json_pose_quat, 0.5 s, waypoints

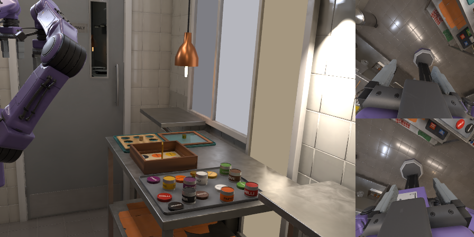R 337 -118 428, 0 0 -100, 0 -100 0, 94. L 498 312 473, 0 0 -100, 0 -100 0, 94. Base. Camera -426 -1070 561, 85 49 -22, 51 -86 4
{"right": {"position": [0.337, -0.118, 0.428], "rotation": [0.001, 1.000, 0.000, 0.001], "gripper": 0.094}, "left": {"position": [0.498, 0.312, 0.473], "rotation": [0.001, 1.000, 0.000, 0.001], "gripper": 0.094}, "base": [0.000, 0.000, 0.000]}

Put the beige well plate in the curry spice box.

{"right": {"position": [0.338, -0.121, 0.428], "rotation": [0.000, 1.000, 0.000, 0.001]}, "left": {"position": [0.499, 0.309, 0.472], "rotation": [0.000, 1.000, 0.000, 0.000]}, "base": [0.067, 0.001, 0.027]}
